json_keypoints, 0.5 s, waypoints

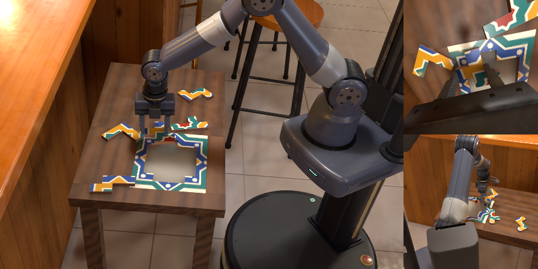R 507 -252 817, -1 0 -100, -91 41 0, 58. Camera 975 733 1762, -41 -63 -66, -87 48 8
{"arm": {"points": [508.0, -251.2, 937.1, 542.7, -267.7, 816.9, 471.9, -235.4, 817.2]}}

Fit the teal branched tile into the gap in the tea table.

{"arm": {"points": [513.0, -227.0, 910.7, 541.8, -244.2, 790.5, 483.0, -209.7, 790.9]}}
